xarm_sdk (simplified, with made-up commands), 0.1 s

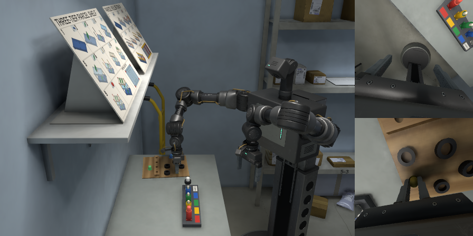R 428 -434 27, 0 0 -100, -45 -89 0, 20. L 369 117 286, 0 0 -100, 0 -100 0, 110. Base. Camera 1267 1041 1060, -46 -80 -37, -87 50 -1
right.set_servo_cartesian([427.9, -433.9, 26.5, -179.8, 0.1, -26.6])
right.set_gripper_position(155)
left.set_servo_cartesian([368.7, 117.1, 285.9, -180.0, 0.0, 0.1])
left.set_gripper_position(850)
base.move(0.0, 0.0, 0.0)

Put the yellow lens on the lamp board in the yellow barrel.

right.set_servo_cartesian([429.6, -429.3, 48.3, -179.9, 0.2, -26.7])
right.set_gripper_position(135)
left.set_servo_cartesian([368.6, 117.3, 285.9, -180.0, 0.0, 0.1])
